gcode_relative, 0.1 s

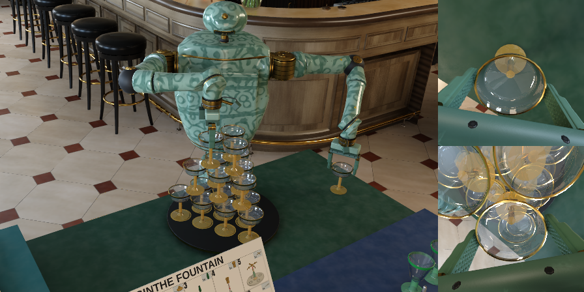R 444 -57 348, -1 0 -100, 100 2 -1, 94. L 245 498 107, -3 1 -100, -50 -86 1, 95. Base. Camera 1974 -118 1136, -88 5 -47, 4 100 3

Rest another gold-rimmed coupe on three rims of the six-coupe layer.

T1 G91 G1 X0.7 Y0.8 Z-0.1 A-0.2 B0.0 C0.0 S110.0
T2 G91 G1 X0.0 Y0.0 Z0.0 A0.0 B0.0 C0.0 S83.6
